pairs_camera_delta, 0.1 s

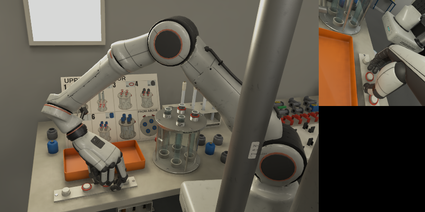R -181 255 882, -7 90 42, 97 16 -20, 44, tips 21 34 177, 34 99 178, 9 99 178, -14 57 93, -30 56 84. Base. Camera 642, 7 -90 -42

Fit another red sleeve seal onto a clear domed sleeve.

position x=+1 y=+0 z=+0 rotation rx=-0.1 ry=+0.0 rz=+0.2 grip=+1 thumb thumb_x=+0 thumb_y=+0 thumb_z=+0 index index_x=+0 index_y=+0 index_z=+0 middle middle_x=+0 middle_y=+0 middle_z=+0 ring ring_x=+0 ring_y=+0 ring_z=+0 little little_x=+0 little_y=+0 little_z=-1 | base forward=+0 left=+0 turn_left=+0.0
